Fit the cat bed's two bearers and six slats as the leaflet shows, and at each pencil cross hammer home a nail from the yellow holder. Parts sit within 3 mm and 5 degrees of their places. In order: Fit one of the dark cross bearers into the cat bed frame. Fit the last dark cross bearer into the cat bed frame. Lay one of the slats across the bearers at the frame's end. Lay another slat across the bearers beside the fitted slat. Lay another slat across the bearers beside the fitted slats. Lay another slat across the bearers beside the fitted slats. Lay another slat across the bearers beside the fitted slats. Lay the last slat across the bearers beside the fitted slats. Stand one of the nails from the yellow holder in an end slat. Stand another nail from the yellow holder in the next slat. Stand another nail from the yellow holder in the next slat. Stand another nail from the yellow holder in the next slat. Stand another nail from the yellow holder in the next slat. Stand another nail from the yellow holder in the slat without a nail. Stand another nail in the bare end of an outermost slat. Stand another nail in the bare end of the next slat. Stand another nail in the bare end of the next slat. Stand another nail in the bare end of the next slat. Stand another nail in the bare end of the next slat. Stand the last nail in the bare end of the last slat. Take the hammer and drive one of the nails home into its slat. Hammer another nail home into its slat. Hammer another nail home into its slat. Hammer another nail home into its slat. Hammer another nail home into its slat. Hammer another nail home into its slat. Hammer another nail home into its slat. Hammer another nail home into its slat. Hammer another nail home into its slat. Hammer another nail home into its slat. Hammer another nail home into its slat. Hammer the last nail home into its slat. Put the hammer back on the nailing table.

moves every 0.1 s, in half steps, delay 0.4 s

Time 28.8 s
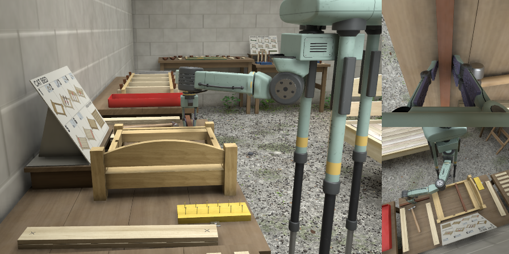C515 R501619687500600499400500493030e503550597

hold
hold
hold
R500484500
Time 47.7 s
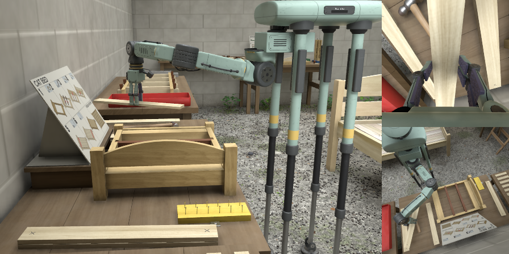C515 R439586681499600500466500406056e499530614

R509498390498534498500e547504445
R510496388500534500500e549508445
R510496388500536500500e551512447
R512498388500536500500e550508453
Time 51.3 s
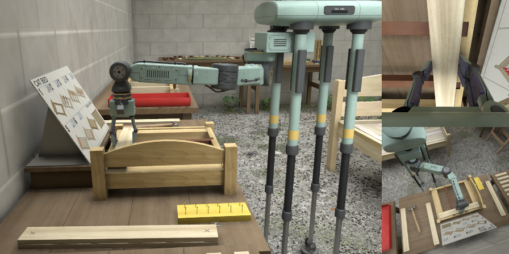C515 R444599561500600498400500492056e533544575

R496500497
hold
hold
R500500500
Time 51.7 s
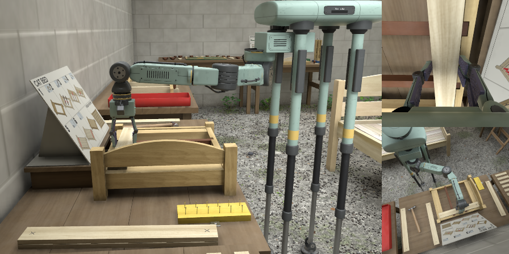C515 R444600561500600499400500492056e533545575

hold
R500500500500500500511
hold
hold
hold
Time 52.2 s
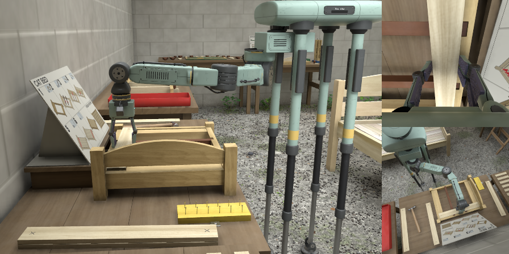C515 R443600561500600500400500492056e532545575

hold
hold
R500484500
R500470502
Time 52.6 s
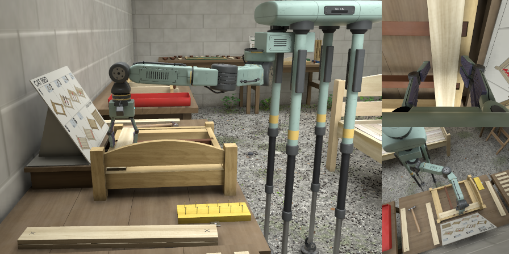C515 R443600561500600500400500492068e532545575

R498460512500494500500
R500460528500488500500
R497468556500478500500e500480502
R497478581500470500500e500482502
R494488600500464500500e493488505
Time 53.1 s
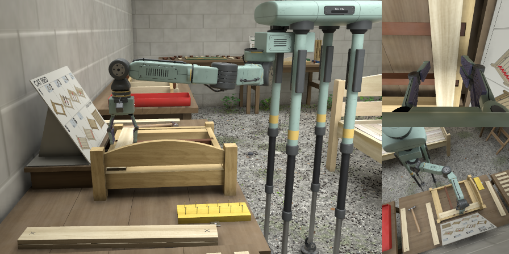C515 R443596561500600500400500492068e532544575

R495494607502464500500e489494506
R495498609502468498500e482498511
R494500612502470498500e479492515
R494500612500470500500
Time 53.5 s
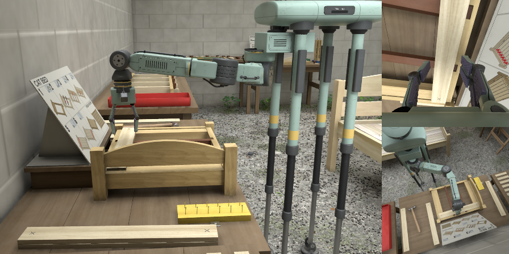C515 R442590574500600499403499475068e532540575

R494500612500470500500
R494498612502472500500
R494500614502472500500e461494530
R495500611502470500500e462488532
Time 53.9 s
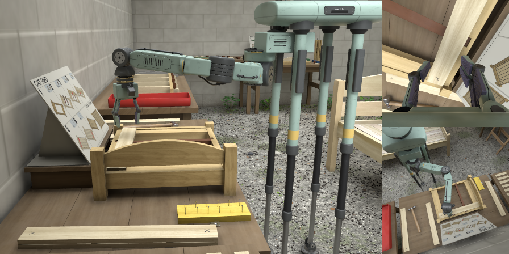C515 R441590597500600500412500453068e530539577

R495500611502470500500e458490538
R494500612502472498500e457494542
R495500611500472500500
R494500612500470500500
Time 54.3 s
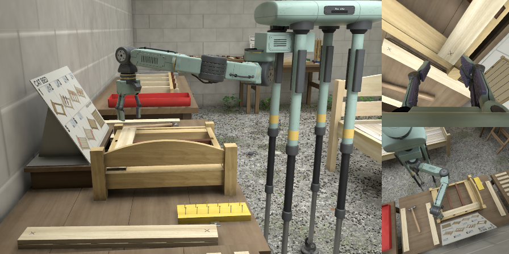C515 R440589620500600499423499436068e523538582

R494500612500470500500e452492557
R495500611502472500500e456490558
R495500609502472500500e458494560
R495500611502472500500e457498566
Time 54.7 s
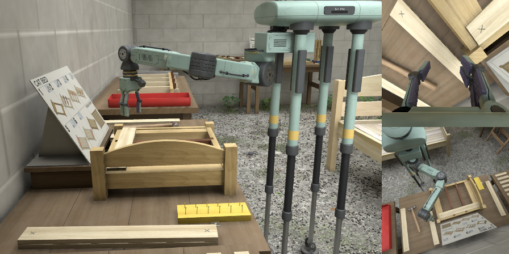C515 R439589643500600499439499421068e514536591

R494500612500472500500e458496574
R494500612500472500500e461496577
R495500611500472500500e465496581
R495500611502472502500
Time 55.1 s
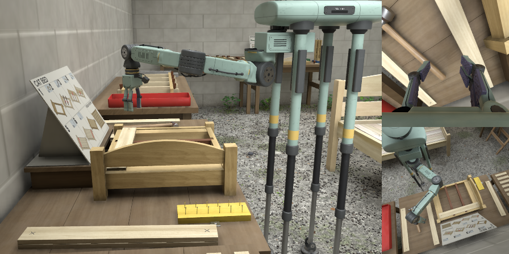C515 R437589666500600500456500410068e504535603

R495500611500472502500
R495500611500472502500
R495506609500472500500e481504594
R496526599502472500500e487508583
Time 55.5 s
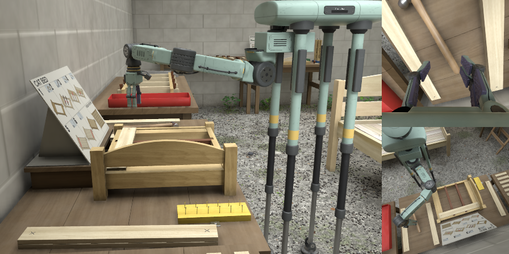C515 R436590689501600500475500403068e496534620

R496544578502476502500
R496548550502482502500
R498538528502488502500
R500520510
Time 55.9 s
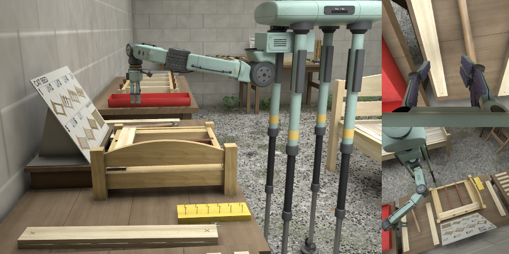C515 R435590712501600499496499400068e490535639

hold
R500500498500500500500
hold
R498502500
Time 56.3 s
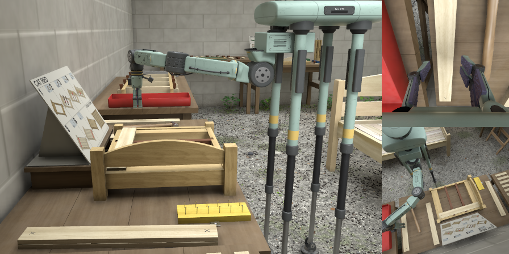C515 R434599722500600500508500400068e488539649

R496512499
R492524499
R486540496
R485552496
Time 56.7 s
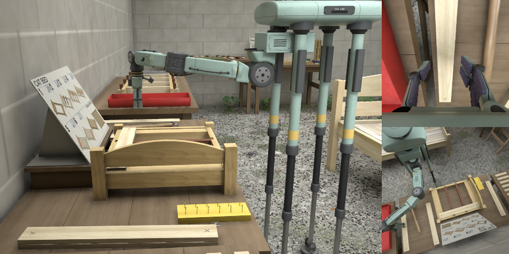C515 R434599722500600500508500400068e488539649

R488552498e497524508
R492544499e497516508
R496536499
R498536500
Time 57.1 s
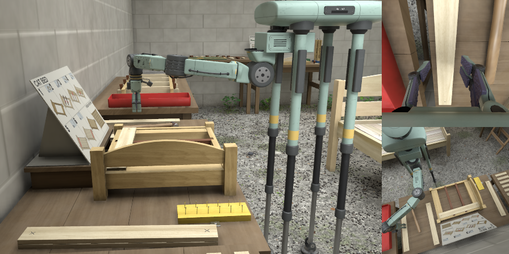C515 R432605721500600500508500400068e488542650

R502532500
R502526500
R500514500
hold
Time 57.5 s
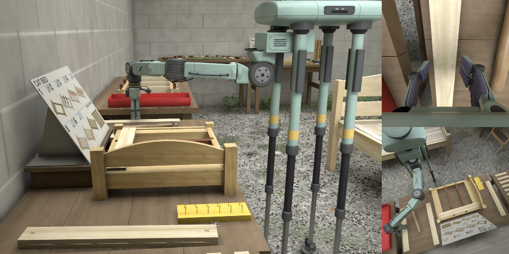C515 R430614721500600500508500400068e488546651

hold
R500500500500500500477
hold
hold
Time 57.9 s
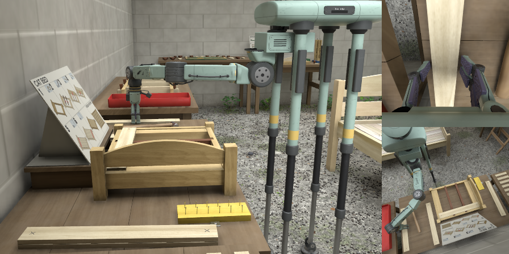C515 R431619721500600500508500400068e487549651

hold
hold
hold
hold
hold
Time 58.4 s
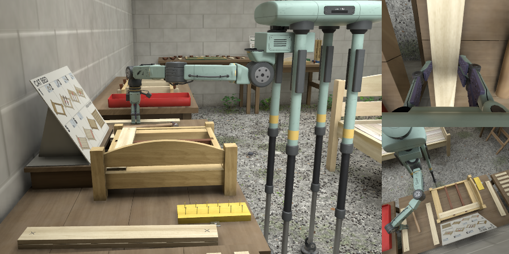C515 R431619721500600500508500400057e487549651

R500486500
R500468500
R502446500
R504432499e503464494
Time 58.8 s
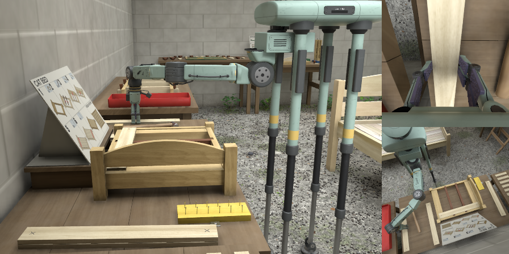C515 R431619721500600500508500400056e487549651

R511416494e504452488
R516404488500502500500e507444481
R521404471500506500500e510446463
R524416451500510498500
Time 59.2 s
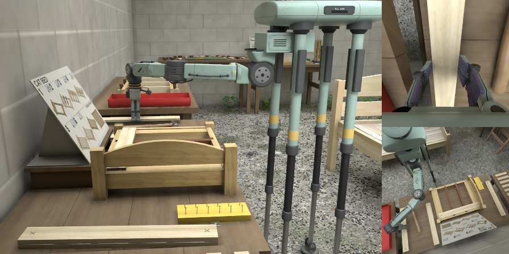C515 R431613721500600500508500400056e488547651

R524442425500520498500
R521470404498530498500e518484412
R519488394498536498500e523494404
R520494390500536498500e530496401
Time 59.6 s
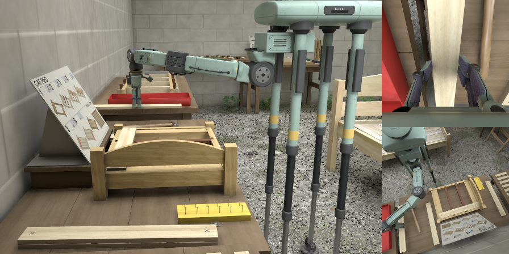C515 R434595718499600500506500400056e489537646

R520498388500536498500e536502400
R520498386500536500500e539504405
R520498388498536500500e542504414
R520500390498536498500e547504418
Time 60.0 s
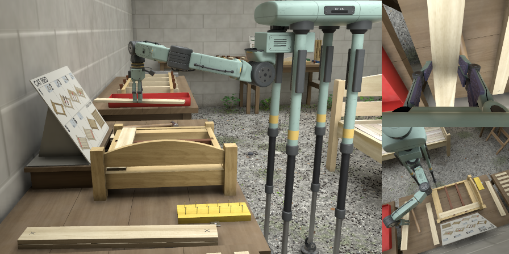C515 R438587700500600500487500401056e493532628

R518498387498536498500e551504421
R520498390500534498500e552506427
R520496390500534500500e556508430
R520498388500534500500e559510433
